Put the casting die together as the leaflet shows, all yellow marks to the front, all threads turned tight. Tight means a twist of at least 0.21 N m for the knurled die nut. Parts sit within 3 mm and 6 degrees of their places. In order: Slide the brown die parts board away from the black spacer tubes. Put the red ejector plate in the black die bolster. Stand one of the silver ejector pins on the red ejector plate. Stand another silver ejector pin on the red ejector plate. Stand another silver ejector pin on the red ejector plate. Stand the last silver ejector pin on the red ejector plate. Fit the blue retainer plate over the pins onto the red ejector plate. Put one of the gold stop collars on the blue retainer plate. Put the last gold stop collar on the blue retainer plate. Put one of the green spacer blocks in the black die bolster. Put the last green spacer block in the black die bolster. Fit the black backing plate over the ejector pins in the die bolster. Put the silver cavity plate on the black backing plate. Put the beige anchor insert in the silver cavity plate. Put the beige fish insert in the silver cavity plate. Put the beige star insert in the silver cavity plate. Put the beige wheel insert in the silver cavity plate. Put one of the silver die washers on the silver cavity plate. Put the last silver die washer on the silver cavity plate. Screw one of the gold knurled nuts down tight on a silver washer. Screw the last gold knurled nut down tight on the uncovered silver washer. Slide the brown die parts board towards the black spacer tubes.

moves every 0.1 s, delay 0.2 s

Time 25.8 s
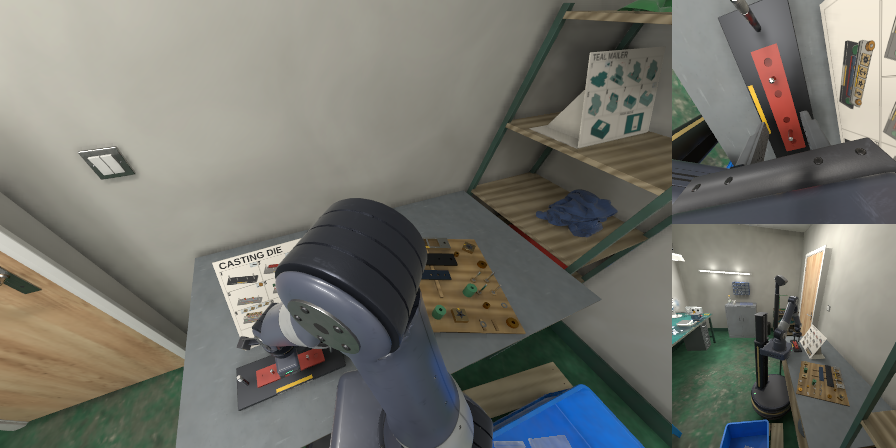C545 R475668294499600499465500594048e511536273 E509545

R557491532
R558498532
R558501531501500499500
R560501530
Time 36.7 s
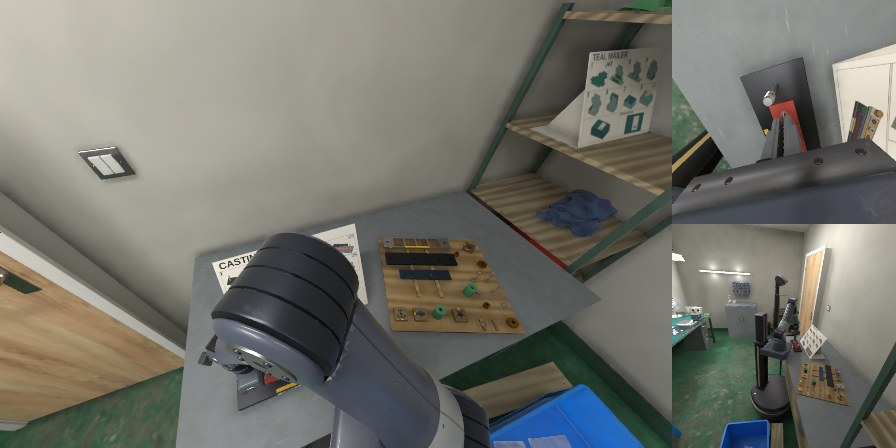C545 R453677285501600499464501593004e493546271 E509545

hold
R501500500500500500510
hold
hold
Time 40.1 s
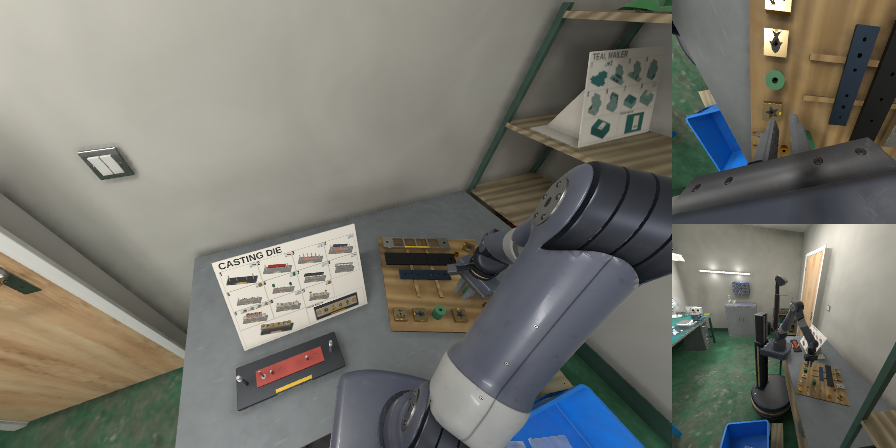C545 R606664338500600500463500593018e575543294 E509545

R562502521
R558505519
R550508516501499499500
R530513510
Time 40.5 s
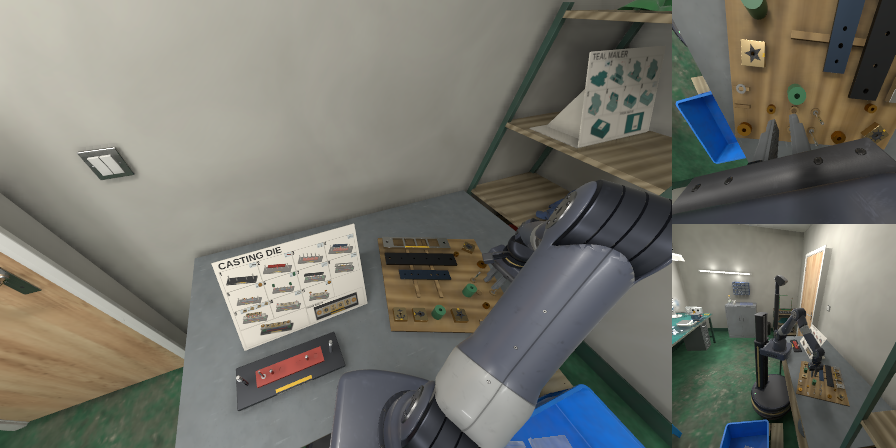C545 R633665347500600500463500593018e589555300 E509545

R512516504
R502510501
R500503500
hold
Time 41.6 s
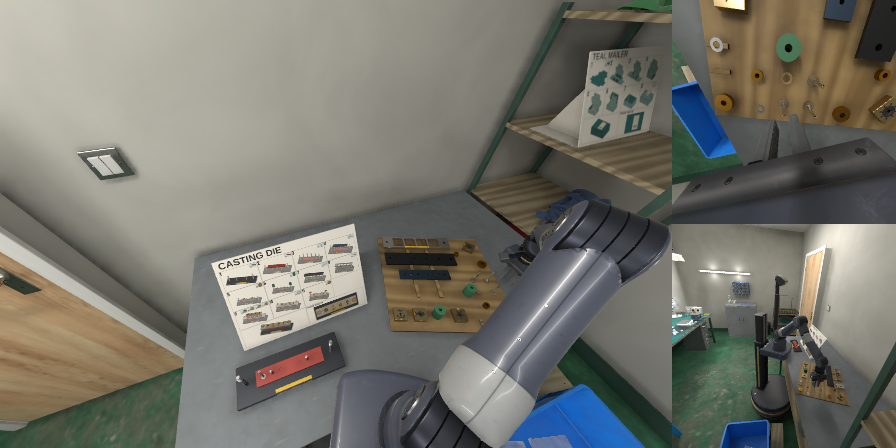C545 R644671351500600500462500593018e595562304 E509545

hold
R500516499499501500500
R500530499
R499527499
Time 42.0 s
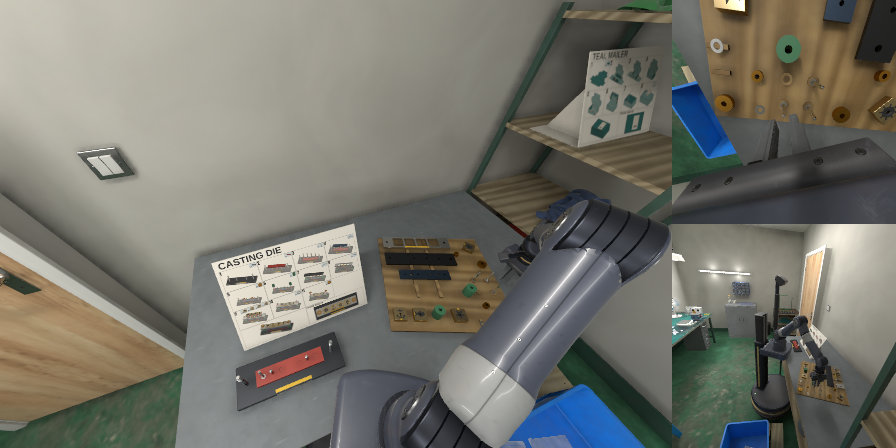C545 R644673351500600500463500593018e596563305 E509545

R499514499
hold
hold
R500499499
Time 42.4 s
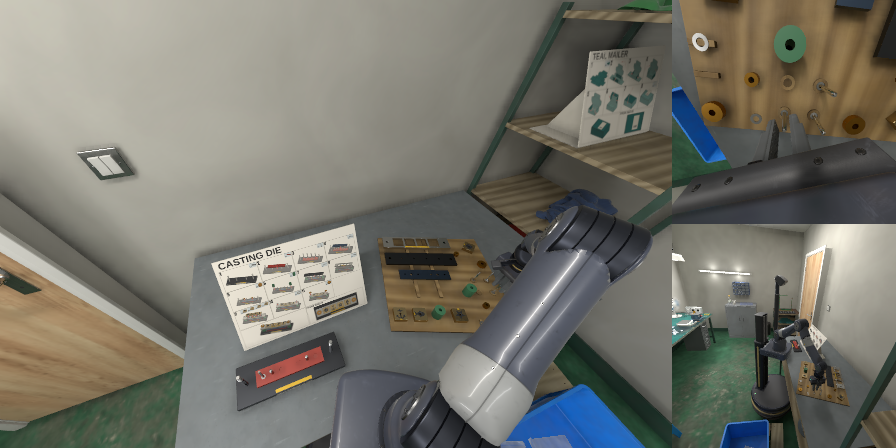C545 R644681351500600499463501593018e597567307 E509545

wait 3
R499500500500500500482
hold
R500499499
hold
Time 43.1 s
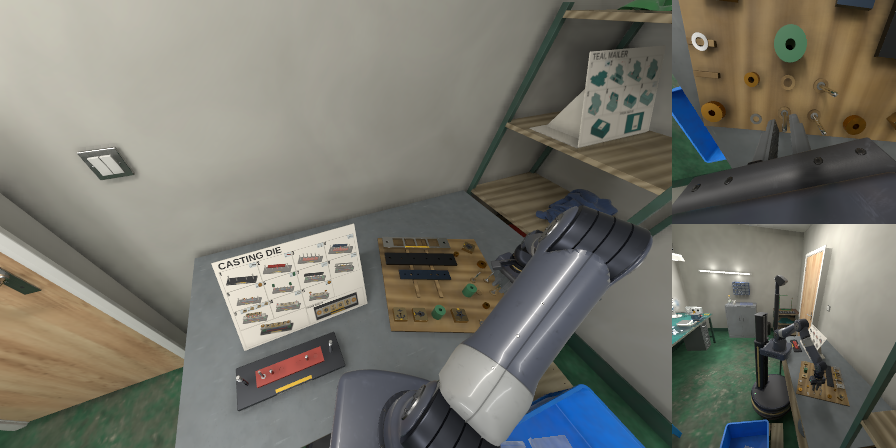C545 R644681351500600499463501593011e597567307 E509545

hold
hold
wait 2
R496480499
R488463499
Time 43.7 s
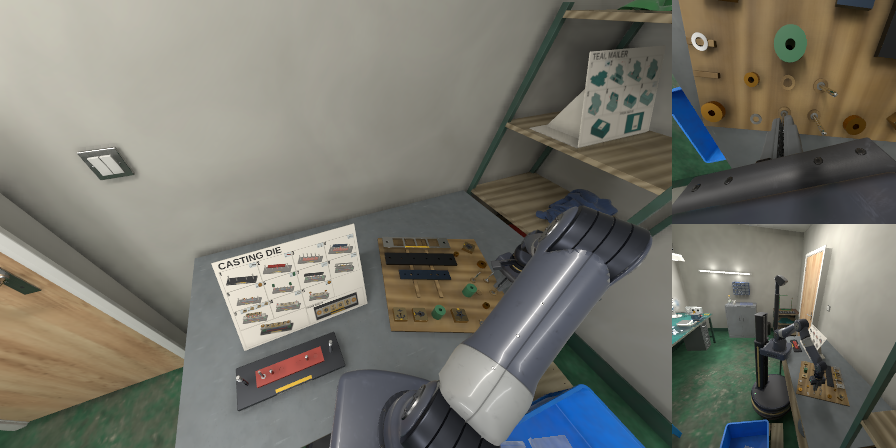C545 R644681351500600500463501593004e598567306 E509545

R467462499
R446475499499500500500
R434486499
R431495498498500500500
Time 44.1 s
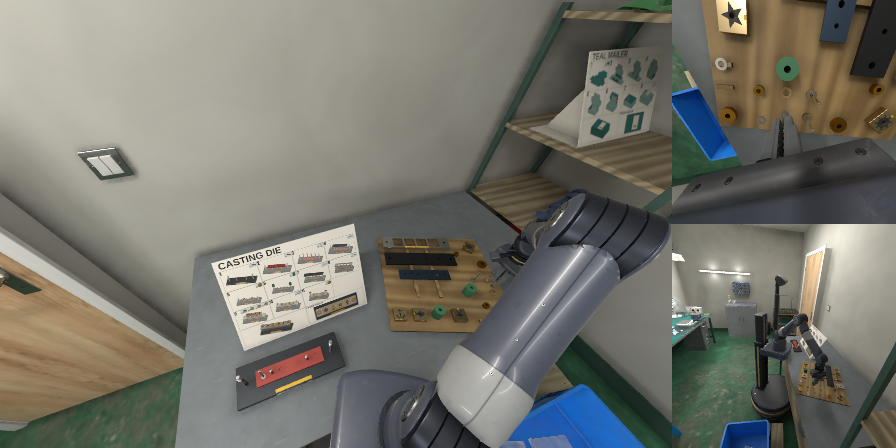C545 R631668351501600499463501593004e587555303 E509545

R430499496
R431500495499500500500
R432500493499501500500
R431500491498501500500
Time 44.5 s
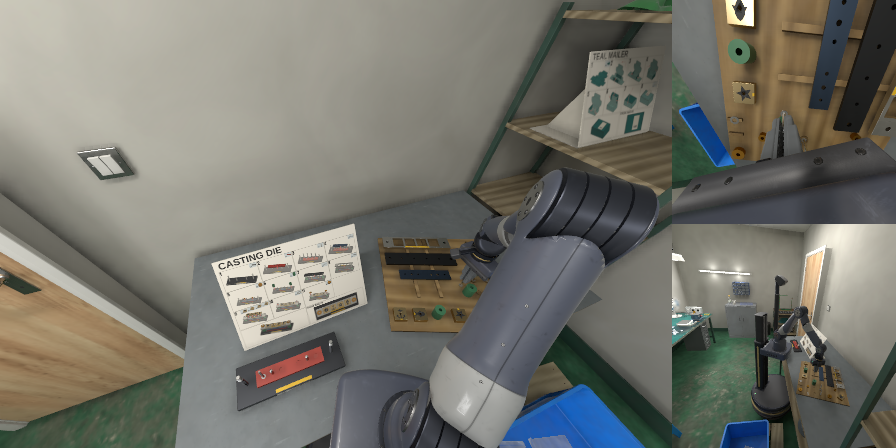C545 R601666349502600497463503593004e571546301 E509545

R433500489
R432500487499500501500
R433500484498500501500
R433500482498500500500
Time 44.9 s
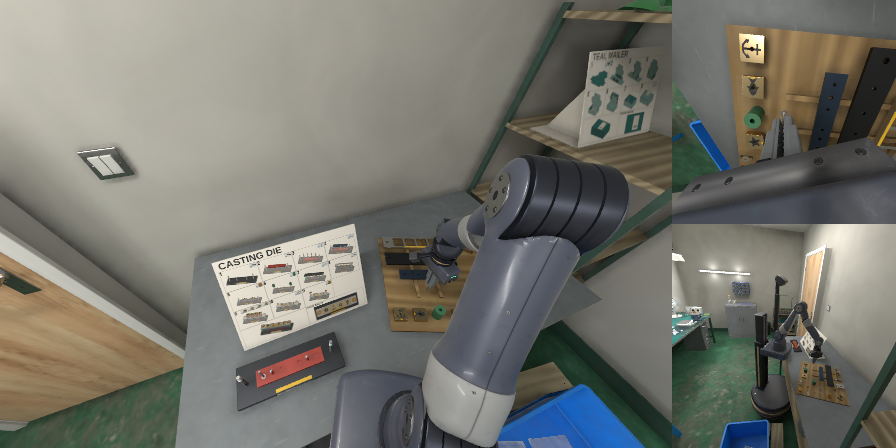C545 R571667344503600495464505593004e556540298 E509545

R433500480
R434501479499500501500
R435501477498501501500
R437500475498501500500
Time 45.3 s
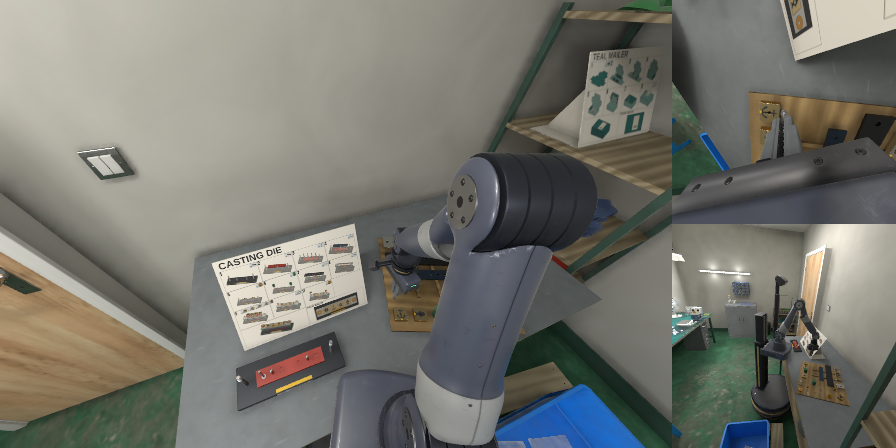C545 R542667336503600493464508593004e542537294 E509545

R437500472
R438500471498500501500
R439500468
R439500467498500501500
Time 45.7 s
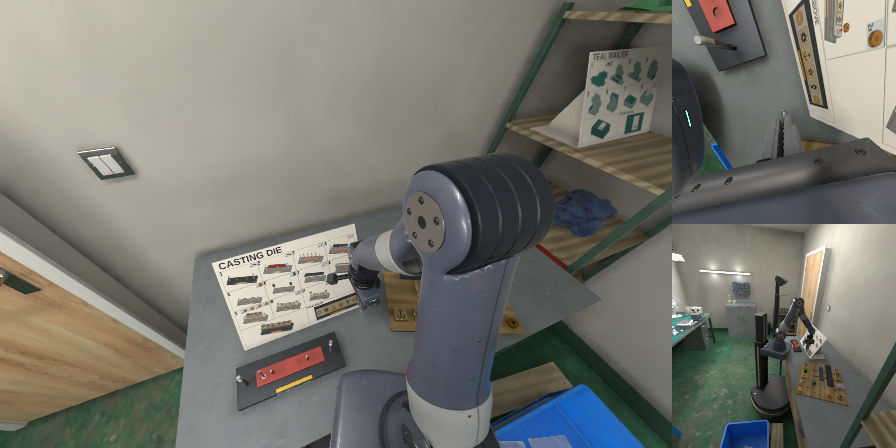C545 R515667324504599491465510593004e530536289 E509545

R440500465498501501500
R441500463498501500500
R441501461498500500500
R444501462498500501500
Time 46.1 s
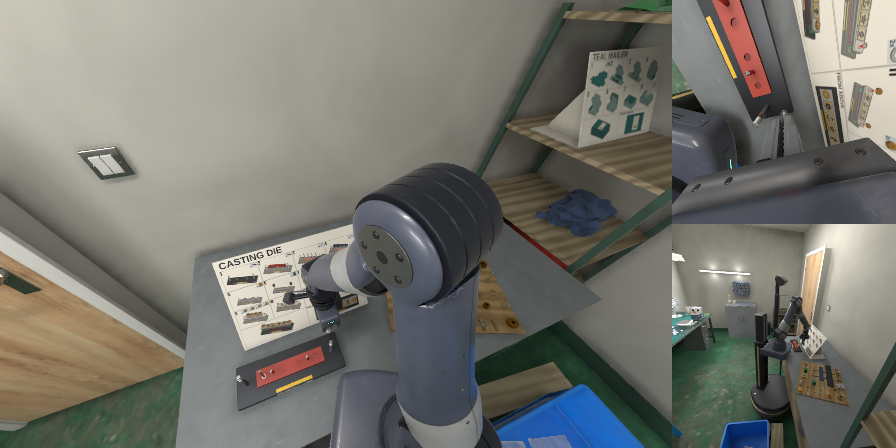C545 R489667308505599489466512593004e517537282 E509545

R449503464
R455507467
R472513480
R487516492
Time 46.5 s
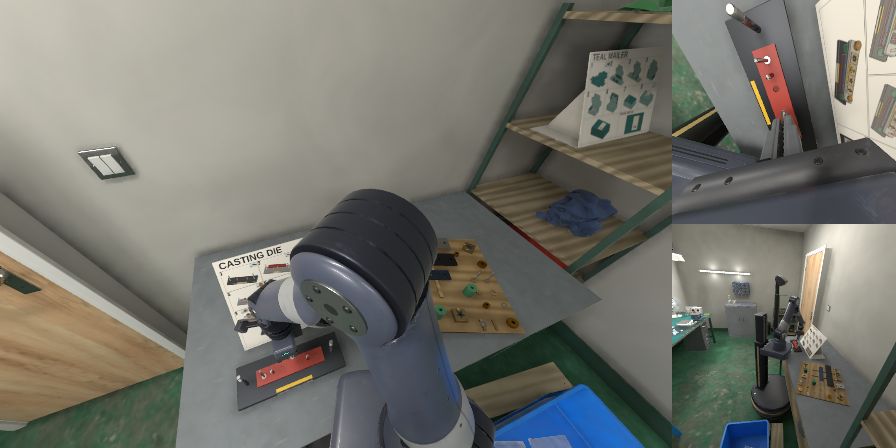C545 R467669293505599488465513593004e505540276 E509545

R496513499
R499506500
hold
hold
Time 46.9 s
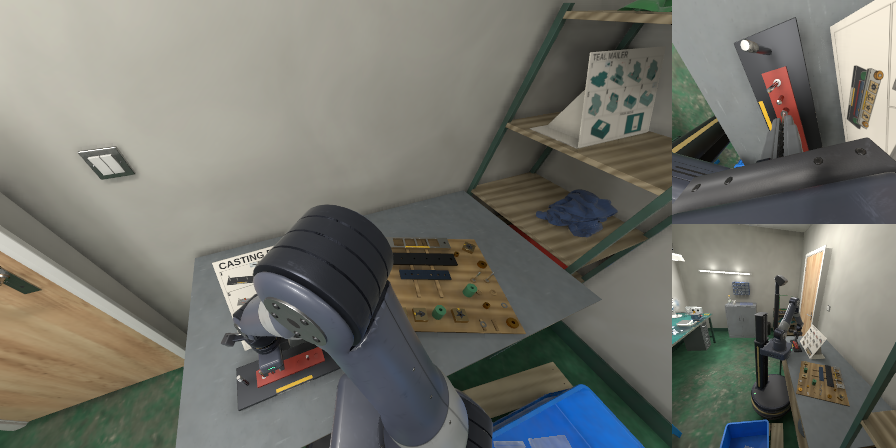C545 R464674290505599487465513593004e500543277 E509545

hold
hold
R501500500
R502500501
R502500501
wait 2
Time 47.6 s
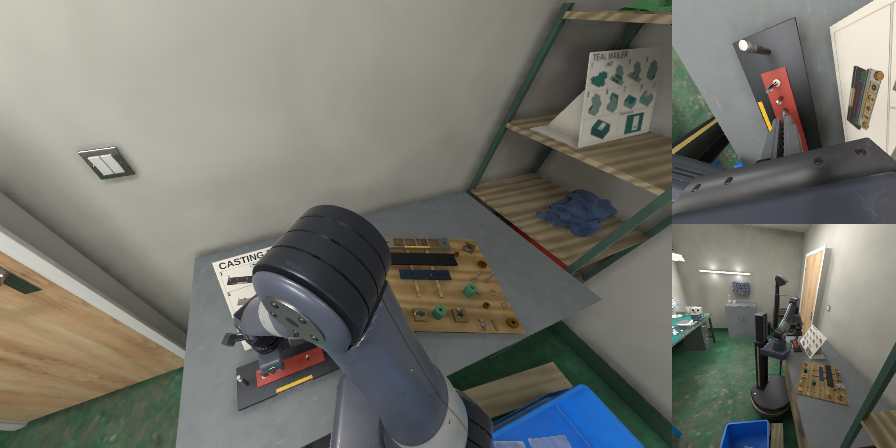C545 R464674291504599487465513593004e500543278 E509545

R501503500499500500500
R502505500
R501505500
R501503499
R500501500500500501500
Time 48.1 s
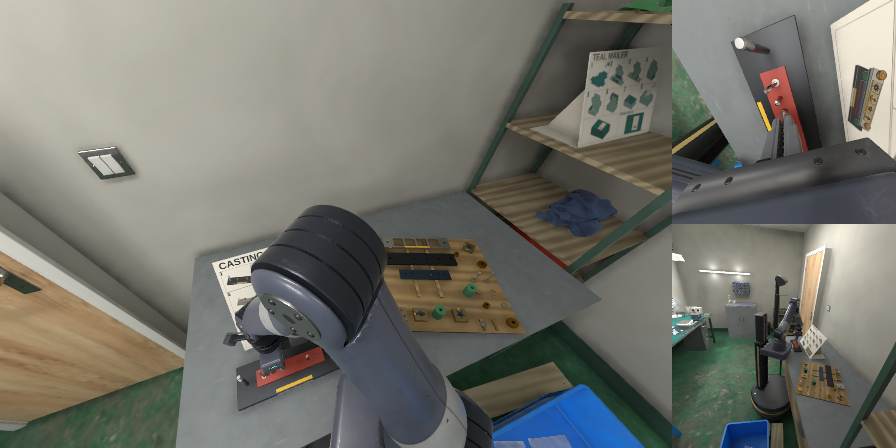C545 R464676291505599486465514593004e498545279 E509545

R501500501501500501500
R501501500504500502500
R502501498507500502500
R502501497508500502500
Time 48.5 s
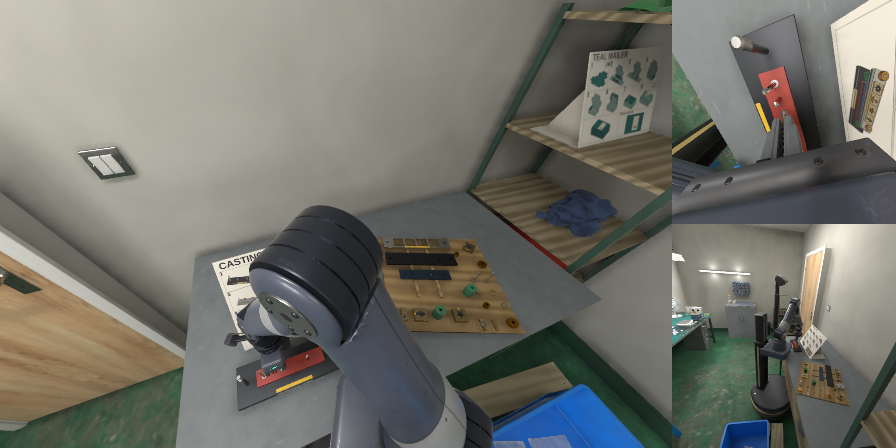C545 R464677291503599488465513593004e498544278 E509545

R502501497507500503500
R502501498504500502500
hold
hold
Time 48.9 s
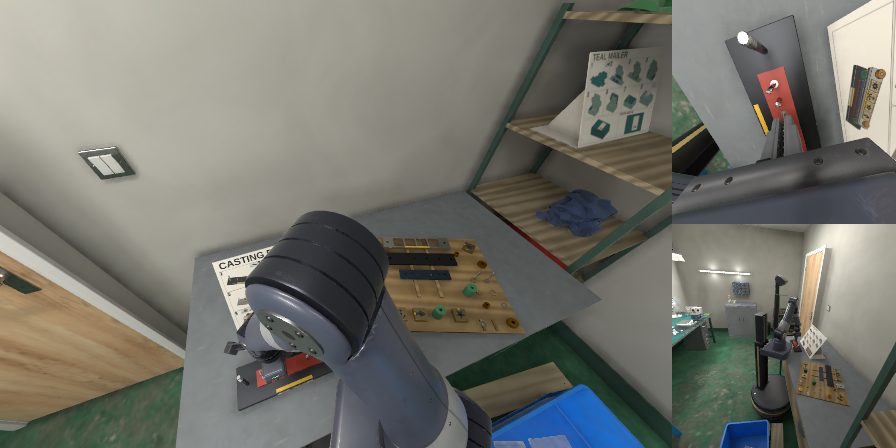C545 R465677290499600499465501594004e499543275 E509545

R501500500500500500510
hold
hold
hold
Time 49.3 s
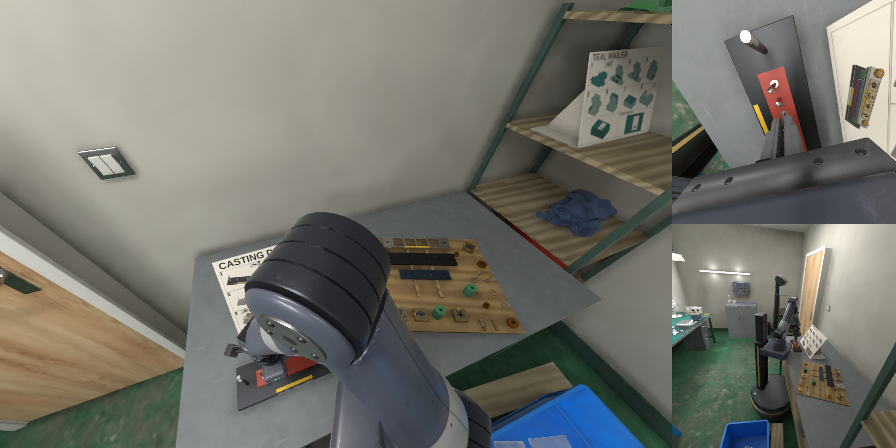C545 R465677290499600499465500594014e499543274 E509545

hold
hold
hold
hold
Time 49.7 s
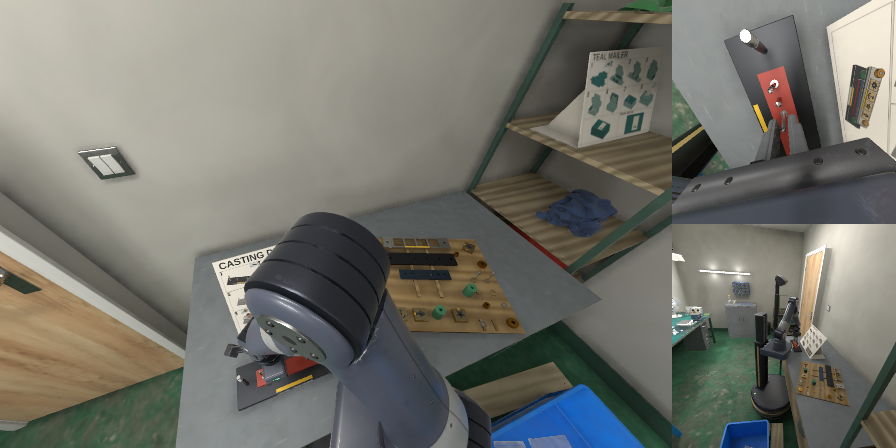C545 R465677290499600499465500594014e499543275 E509545

hold
hold
R503482501500500500503
R509465503
R528464511
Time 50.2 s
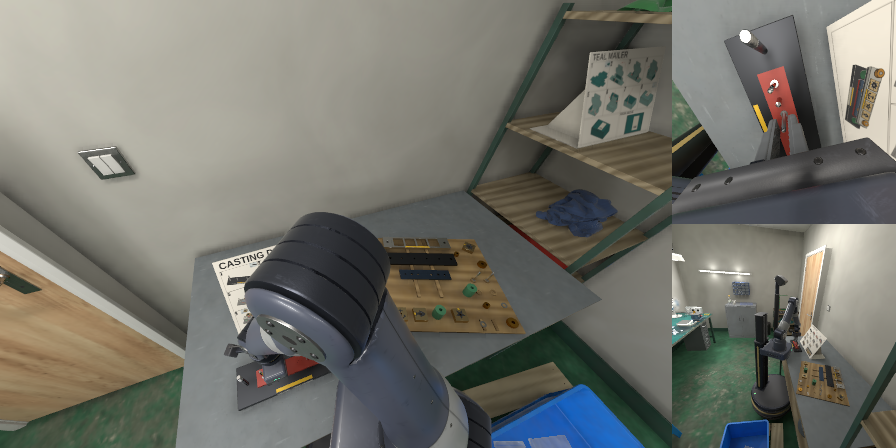C545 R465677290500600499465501594014e502541274 E509545

R546475520500501500500
R556486524
R560495526500501499500
R561500526500501499500
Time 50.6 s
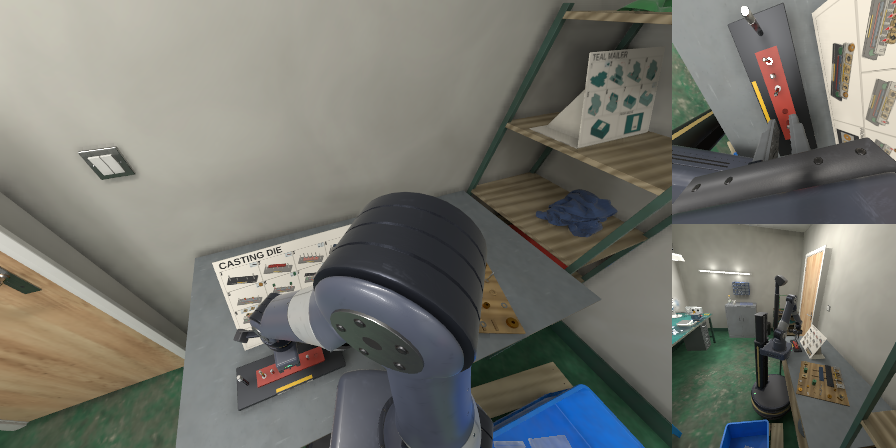C545 R478663296499600499466500594017e520533271 E509545

R562501526
R562501527501501499500
R562501527501502499500
R562501527
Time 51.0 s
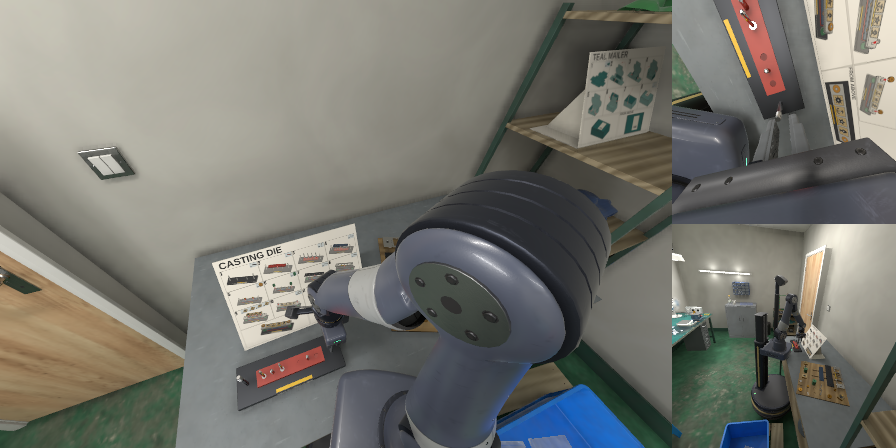C545 R504663307499600499467501594017e531531274 E509545

R561501526501501499500
R562501527
R562501526500501499500
R562501526500502499500
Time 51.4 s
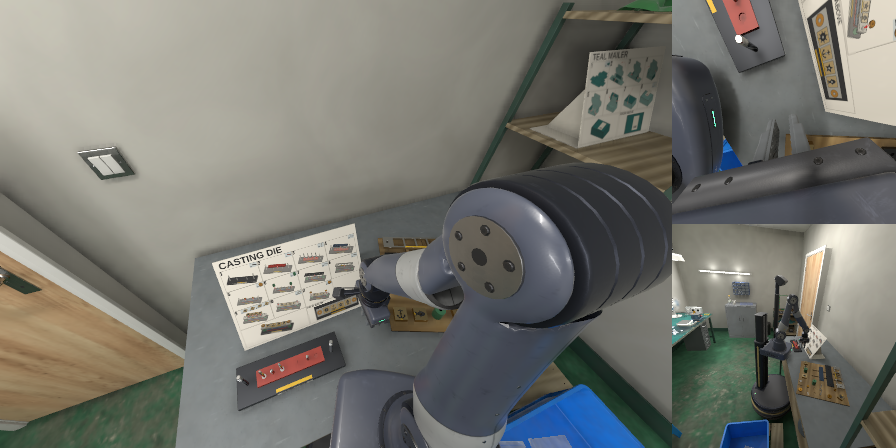C545 R530663319499600499469500595017e541532279 E509545

R561501526
R562501527500501498500
R561501527500501498500
R562501526501501499500
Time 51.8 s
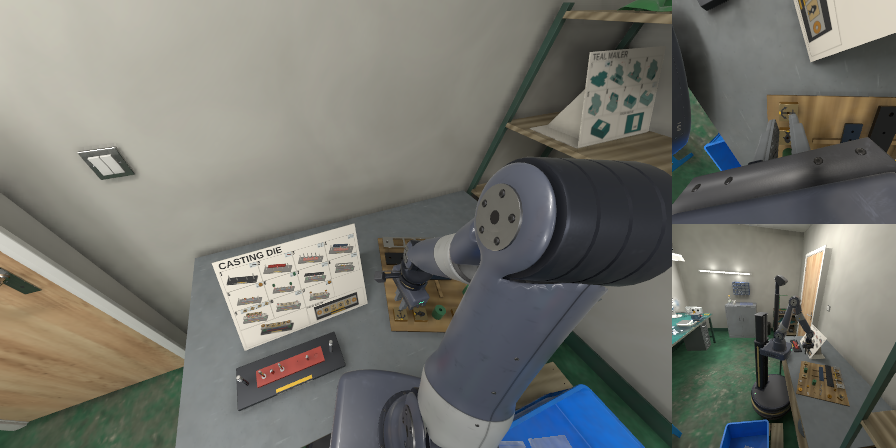C545 R557663330499600499471501596017e551534287 E509545

R562502526501501499500
R560502526500501499500
R562501527500501499500
R561501526500501499500
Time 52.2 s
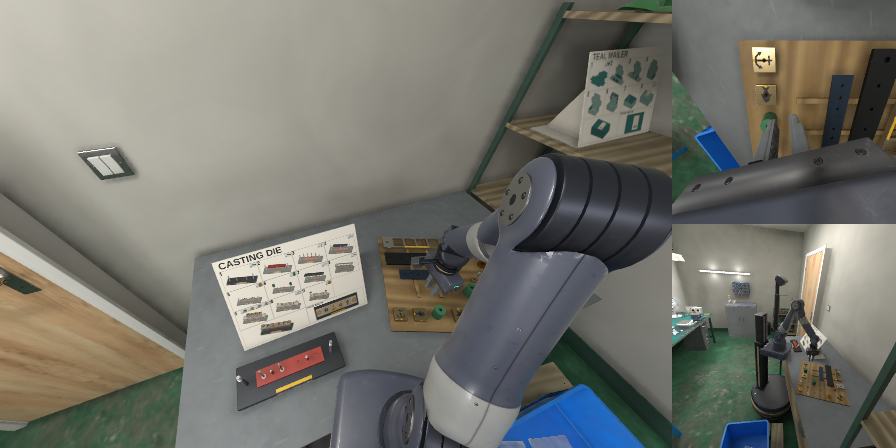C545 R583664342499600499472500596017e563540295 E509545

R560501526500501499500
R559502526501501499500
R559502525501501499500
R553505522
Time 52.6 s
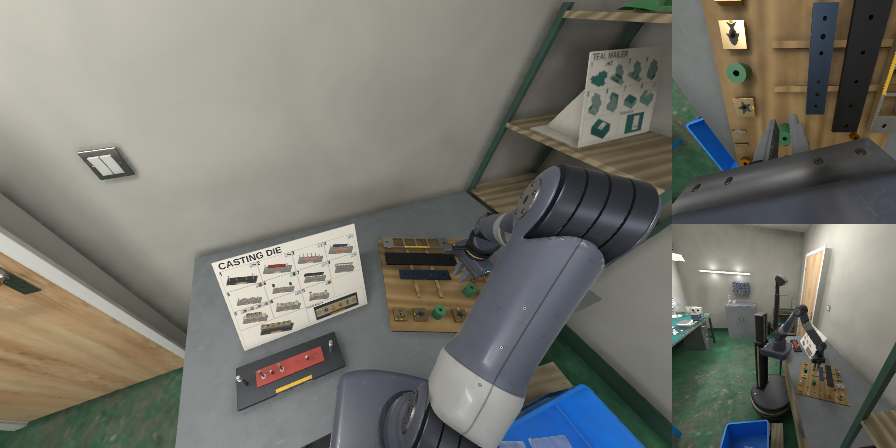C545 R609664354500600499474501597017e577550303 E509545

R546508520500501499500
R528513512
R511516505
R502510501
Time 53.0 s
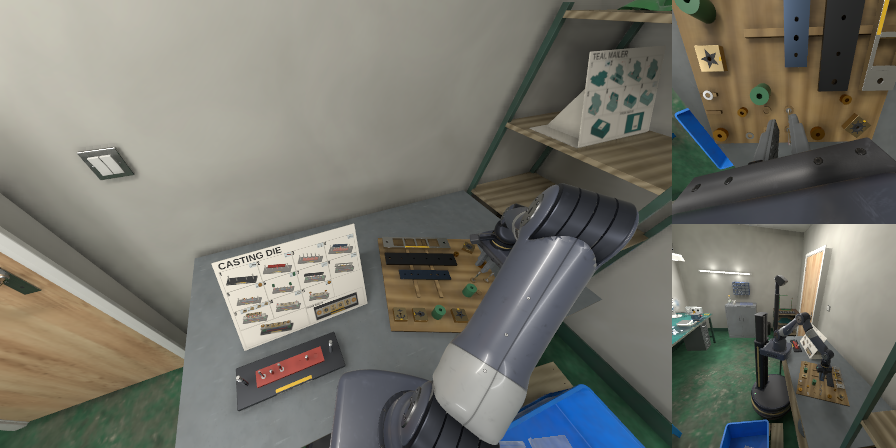C545 R631667363500600499475501597017e587561309 E509545

hold
hold
hold
hold
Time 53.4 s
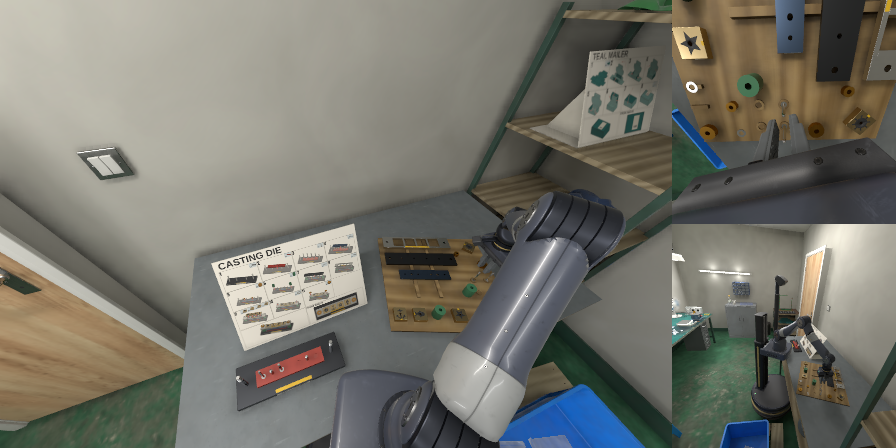C545 R632671364501600499475501597017e588563310 E509545

R499499498
hold
hold
hold
R499516499
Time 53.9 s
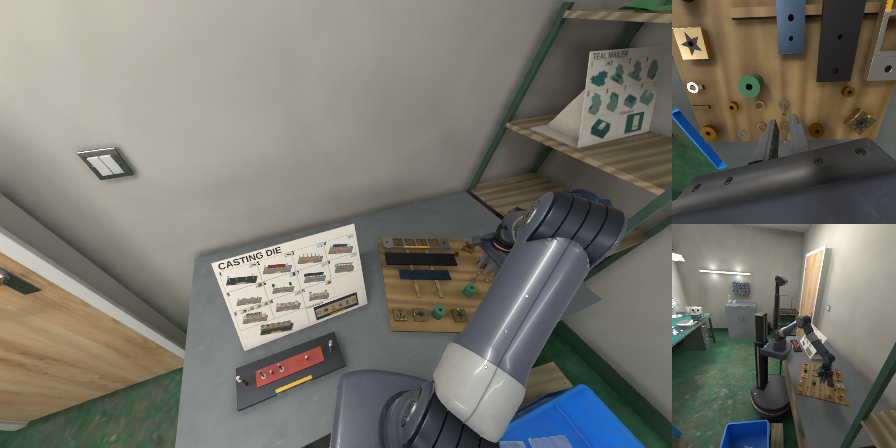C545 R632671363501600499475501597017e588563310 E509545

R499530500
R499526500500500501500
R500513500
R500504499
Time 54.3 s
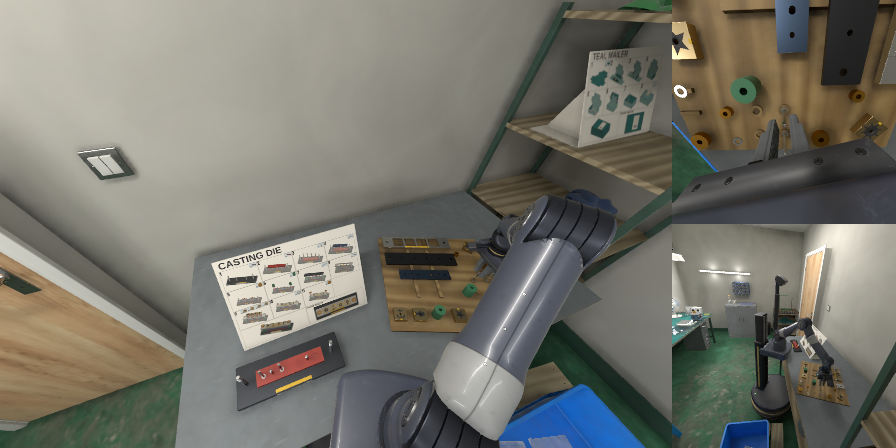C545 R631680363500600499475501597017e590568313 E509545

hold
hold
hold
R500499499500500500482
hold
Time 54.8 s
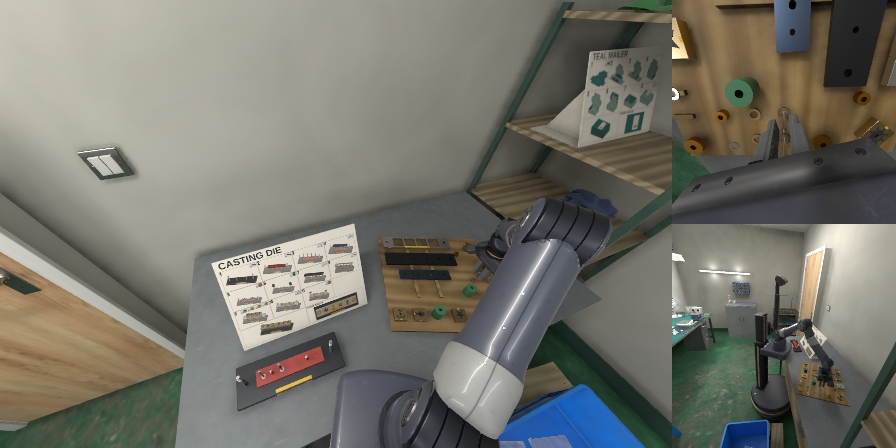C545 R632681364500600499475501597017e591568313 E509545

hold
hold
hold
hold
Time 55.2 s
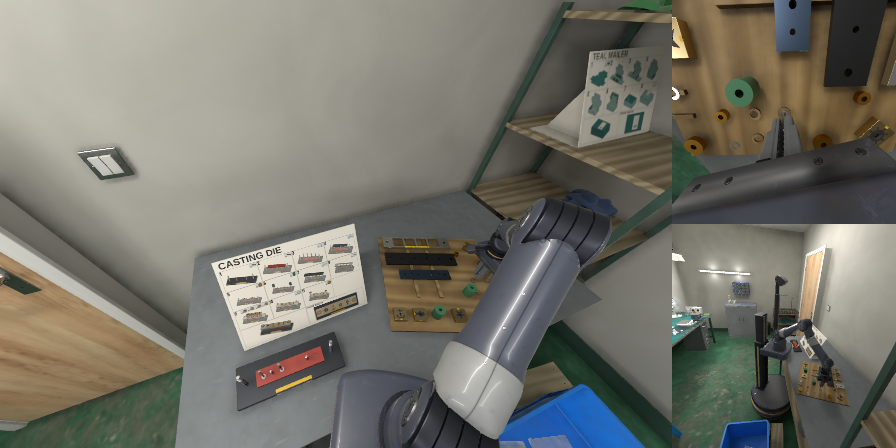C545 R632681364500600499475501597004e591568313 E509545

R496480498
R489462497
R468461492
R448471487
R437481484499500500500
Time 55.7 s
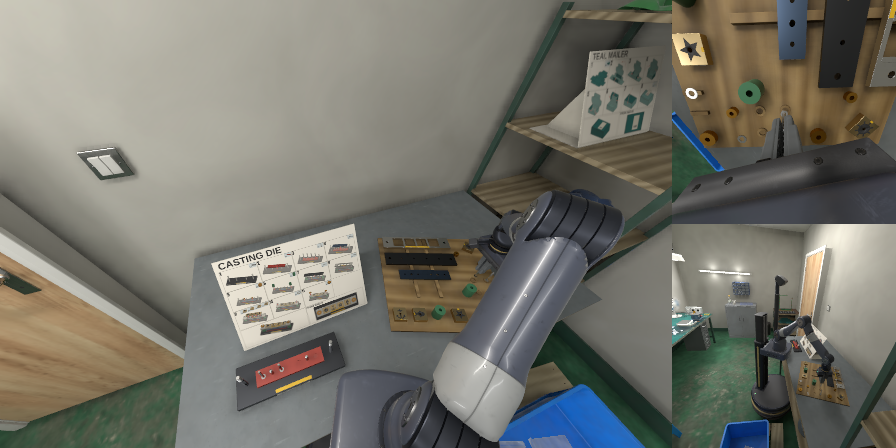C545 R625669362500600500475500597004e585559309 E509545

R434490483498500500500
R432494482498500500500
R433494481498501500500
R433494479498501500500
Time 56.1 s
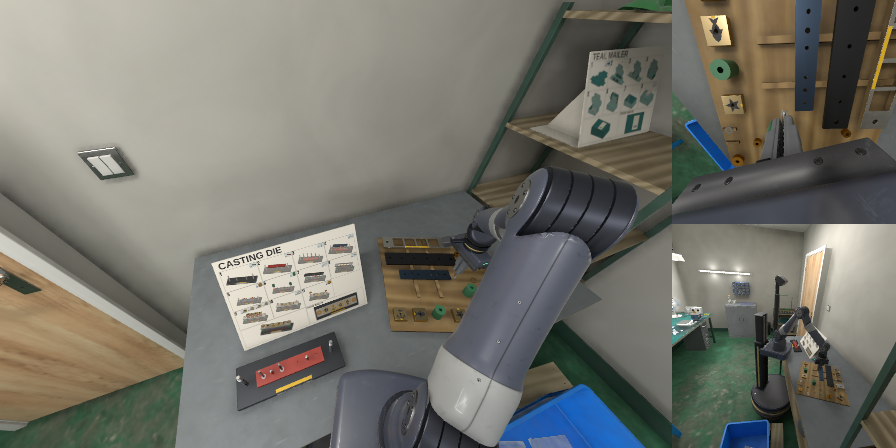C545 R597664355501600498475502597004e569546302 E509545

R433495478498500500500
R433495476498500501500
R435495475498500501500
R436495474
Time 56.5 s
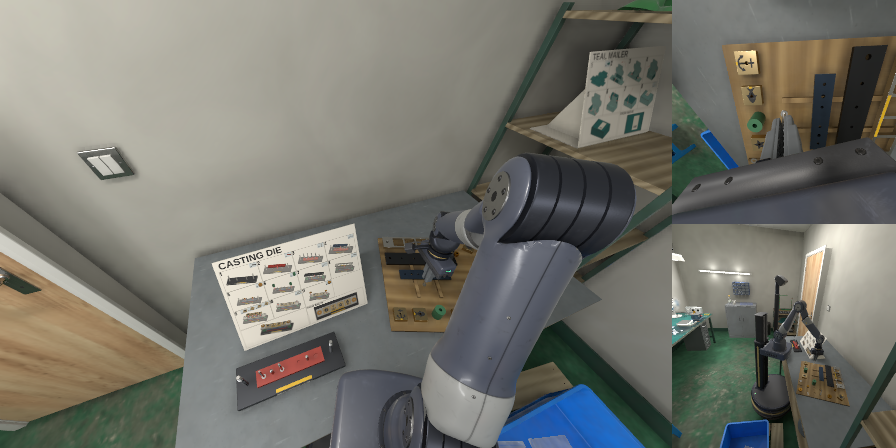C545 R568661345502600495476505597004e554538295 E509545

R435495473498500500500
R437495472
R437495470498501501500
R438494469498501501500
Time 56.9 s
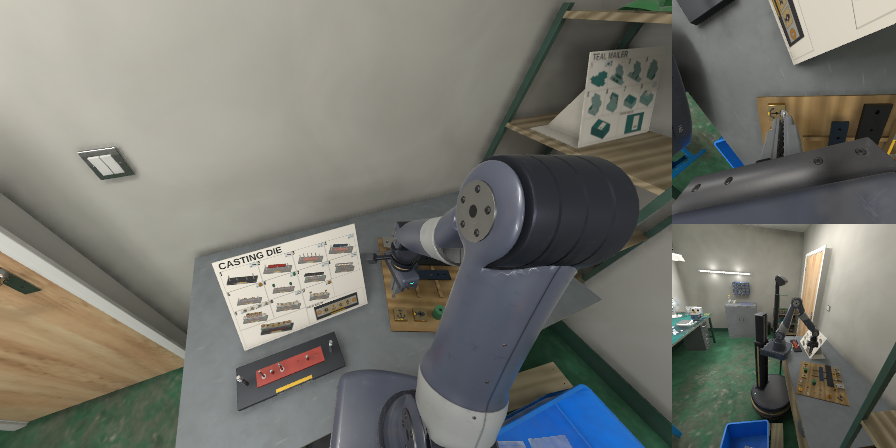C545 R540659333503600493476508597004e542534286 E509545

R439494468498500501500
R439495467498500501500
R440495465498501501500
R441495464498501501500
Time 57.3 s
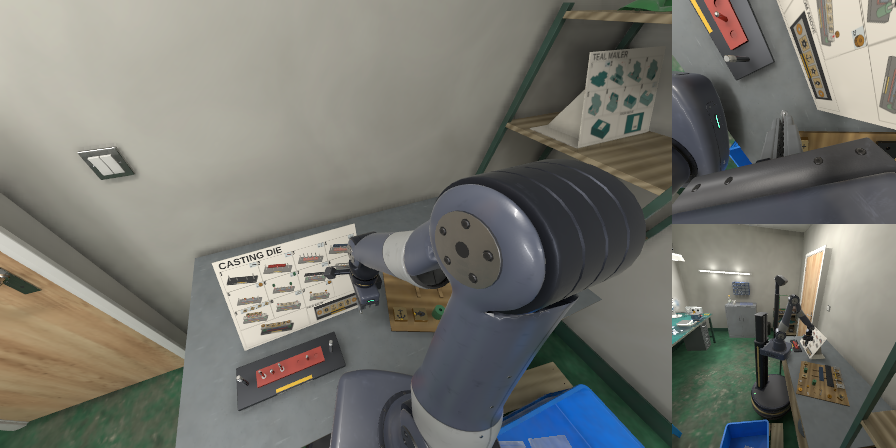C545 R513657319503600491477510597004e534532277 E509545

R440496463497500501500
R440502462
R444510463498500501500
R459527473498501501500
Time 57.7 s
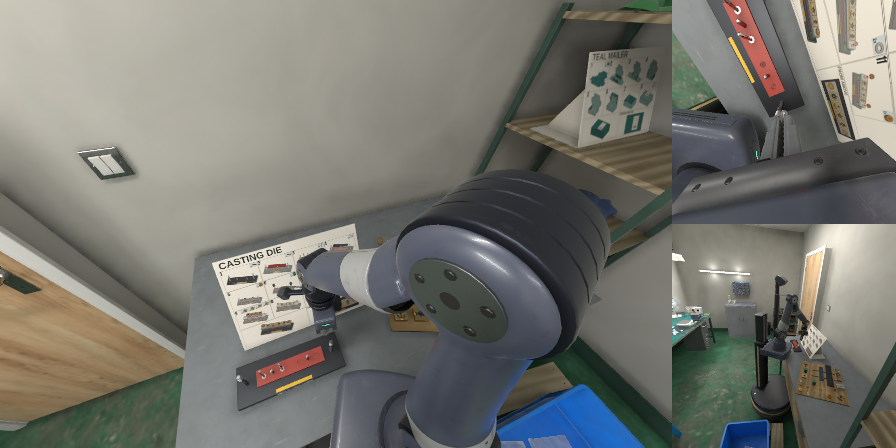C545 R488656303503599488477512597004e525532273 E509545

R475540484
R489538494
R497527499
R500516500
